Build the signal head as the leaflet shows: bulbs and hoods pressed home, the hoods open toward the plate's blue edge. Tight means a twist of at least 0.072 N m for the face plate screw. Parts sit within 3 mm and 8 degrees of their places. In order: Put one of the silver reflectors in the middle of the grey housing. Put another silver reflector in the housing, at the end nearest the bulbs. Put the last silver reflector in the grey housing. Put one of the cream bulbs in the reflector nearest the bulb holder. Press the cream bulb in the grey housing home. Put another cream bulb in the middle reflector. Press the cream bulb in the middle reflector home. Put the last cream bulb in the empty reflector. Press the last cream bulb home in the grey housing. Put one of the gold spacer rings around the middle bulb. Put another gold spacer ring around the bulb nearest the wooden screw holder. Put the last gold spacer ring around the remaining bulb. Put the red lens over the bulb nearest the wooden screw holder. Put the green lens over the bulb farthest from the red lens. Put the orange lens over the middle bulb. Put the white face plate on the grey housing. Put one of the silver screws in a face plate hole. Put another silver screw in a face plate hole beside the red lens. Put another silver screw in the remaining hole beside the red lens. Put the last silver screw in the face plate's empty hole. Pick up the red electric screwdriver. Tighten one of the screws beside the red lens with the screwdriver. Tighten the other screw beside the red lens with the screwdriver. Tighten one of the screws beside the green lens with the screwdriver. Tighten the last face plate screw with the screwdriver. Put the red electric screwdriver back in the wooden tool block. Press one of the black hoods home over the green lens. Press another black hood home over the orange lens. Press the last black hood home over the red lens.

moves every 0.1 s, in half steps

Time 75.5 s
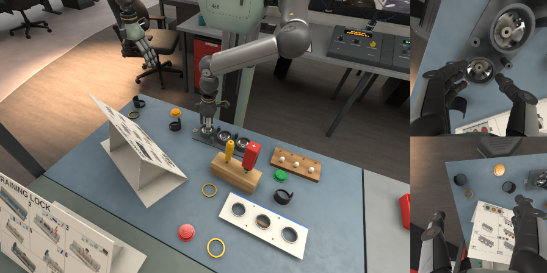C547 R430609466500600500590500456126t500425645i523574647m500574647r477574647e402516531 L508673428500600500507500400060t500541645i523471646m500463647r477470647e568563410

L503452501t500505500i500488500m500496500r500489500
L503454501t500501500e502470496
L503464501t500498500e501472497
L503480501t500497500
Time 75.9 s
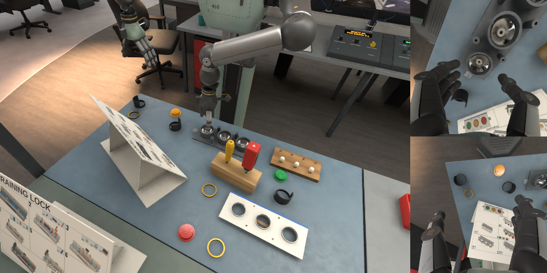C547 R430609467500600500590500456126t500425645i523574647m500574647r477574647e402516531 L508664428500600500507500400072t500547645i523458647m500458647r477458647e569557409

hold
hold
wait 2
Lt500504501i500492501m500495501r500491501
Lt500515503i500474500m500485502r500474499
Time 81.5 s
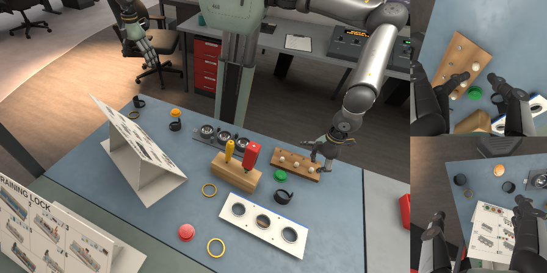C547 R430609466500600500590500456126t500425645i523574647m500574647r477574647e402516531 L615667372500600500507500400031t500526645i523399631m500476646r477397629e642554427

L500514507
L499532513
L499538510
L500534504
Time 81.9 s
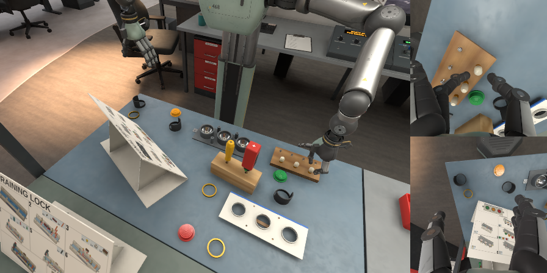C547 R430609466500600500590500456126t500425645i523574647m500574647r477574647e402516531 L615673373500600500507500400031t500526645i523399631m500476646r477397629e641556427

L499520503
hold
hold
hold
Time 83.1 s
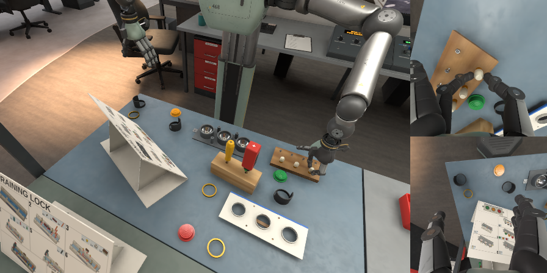C547 R430609466500600500590500456126t500425645i523574647m500574647r477574647e402516531 L615676373500600500507500400015t500518645i523400631m500484647r477397629e640558426

Lt500496498i500498498m500507497r500501501
L501496502t500489495i500501501m500519491r500505504
L501486502t500482491i500504503m500529484r500506505
L499472503t500481491i500506505m500529484r500506505
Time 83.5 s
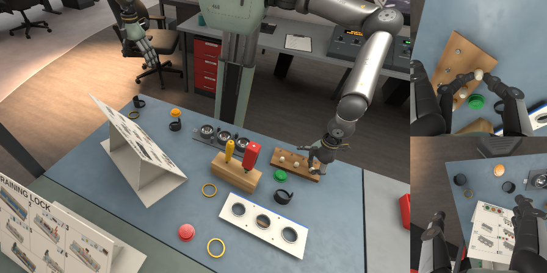C547 R430609466500600500590500456126t500425645i523574647m500574647r477574647e402516531 L615675373500600500507500400012t500516644i523401633m500486646r477401632e640557426

L493458507t500480491i500507505m500529484r500506505
L480450513i500506505r500506505e509478506
L455454526t500481491i500506504r500507505e503476501
L428462539i500506504r500507504e495486496
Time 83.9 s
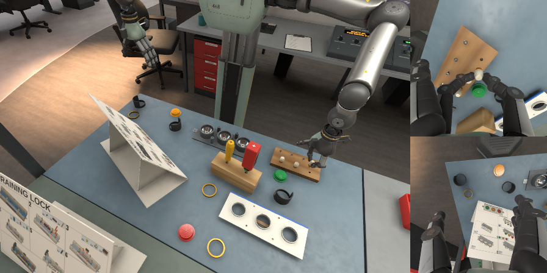C547 R430609466500600500590500456126t500425645i523574647m500574647r477574647e401516531 L610666376500600500507500400011t500515644i523409638m500486646r477408638e643553428

L408472549e487496487
L398480555i500504503r500505503e477494482
L393482556i500503502r500507504
L393482556
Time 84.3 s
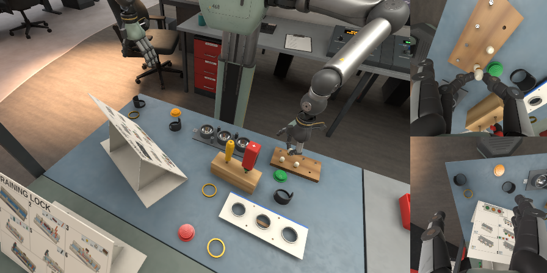C547 R430609466500600500590500456126t500425645i523574647m500574647r477574647e402516531 L588661387500600500507500400011t500515644i523414642m500486646r477415642e639552425

L394482558i500498499r500504502
L393482559i500498499r500502501
L395484559e434494459
L399488554i500499499r500502501e424494458
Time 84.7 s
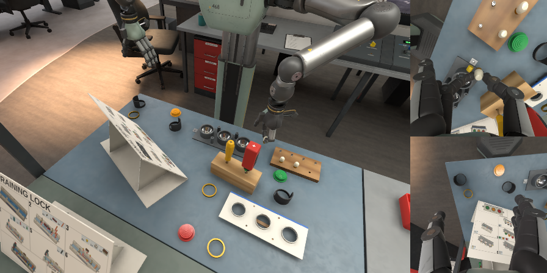C547 R430609466500600500590500456126t500425645i523574647m500574647r477574647e402516531 L565658400501600500507500400011t500515644i523412641m500486646r477419644e626551417

L415502545
L434522537501500502500
L460542523
L481556512
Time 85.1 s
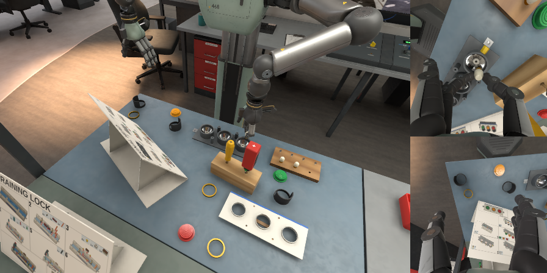C547 R430609466500600500590500456126t500425645i523574647m500574647r477574647e401516531 L550661407500600500507500400011t500515644i523416643m500486646r477420645e613554412

L495554508
L499540503
L501522502
hold
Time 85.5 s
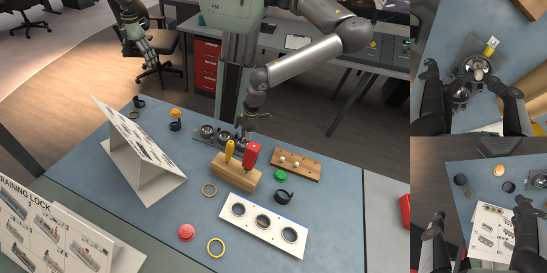C547 R430609466500600500590500456126t500425645i523574647m500574647r477574647e401516531 L549671408500600500507500400011t500515644i523416643m500486646r477421645e610560411

hold
hold
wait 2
L503498501
hold
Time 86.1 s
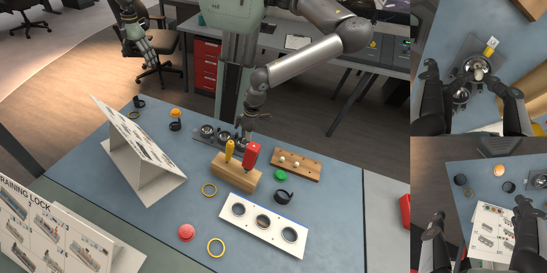C547 R430609466500600500590500456126t500425645i523574647m500574647r477574647e401516531 L549672408500600500507500400011t500515644i523416643m500486646r477421645e611560411

hold
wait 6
L500508504
L502516506
L502520506
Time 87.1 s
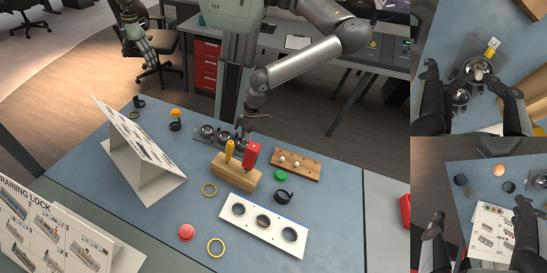C547 R430609466500600500590500456126t500425645i523574647m500574647r477574647e401516531 L549674408500600500507500400011t500515644i523416643m500486646r477421645e610561411

L500518504
L501510502
Le493494497
hold
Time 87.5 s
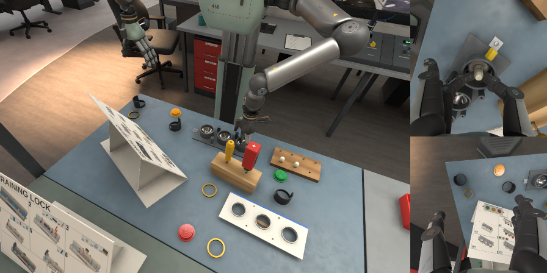C547 R430609466500600500590500456126t500425645i523574647m500574647r477574647e401516531 L549676408500600500507500400011t500515644i523416643m500486646r477421645e609562411

L501498502
Lt500486494i500496498m500523489
L501500502t500495498i500499499m500508497
Lt500501500i500501500m500500501
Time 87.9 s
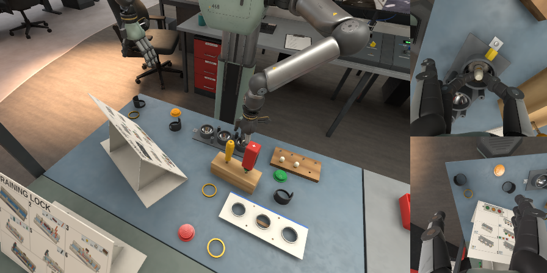C547 R430609466500600500590500456126t500425645i523574647m500574647r477574647e401516531 L549676408500600500507500400011t500515644i523415643m500486646r477421645e609561411

L501500502i500501501m500499500
Lt500501500i500503502
Lt500501500m500500499
L501498502t500503500i500497498m500497500r500496498
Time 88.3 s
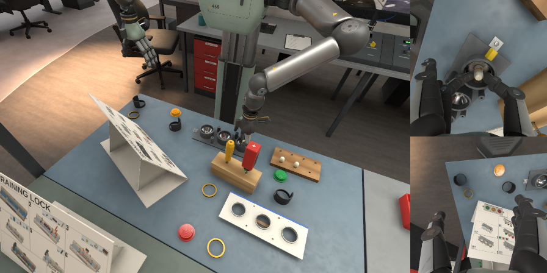C547 R430609466500600500590500456126t500425645i523574647m500574647r477574647e401516531 L549676408500600500507500400016t500517644i523417644m500484646r477421645e609561411

L501494502t500508500i500490494m500492500r500490494
L501490502t500509500i500487491m500491500r500486492
L501482502t500506500m500494500r500487491
L501478502t500505501i500491493r500488491
